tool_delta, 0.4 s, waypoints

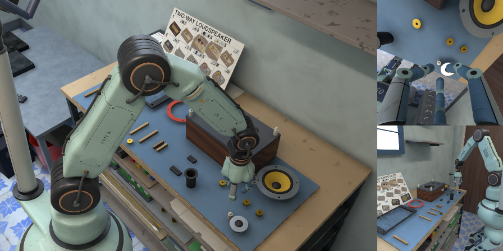R 147 985 730, 1 100 0, 64 -1 -77, 28, tips 0 -22 146, 19 11 146, -19 11 146. Base. Camera 1115, 0 70 72, 100 0 0

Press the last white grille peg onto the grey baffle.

R476506557500499513499t500500500i500500500m500500500
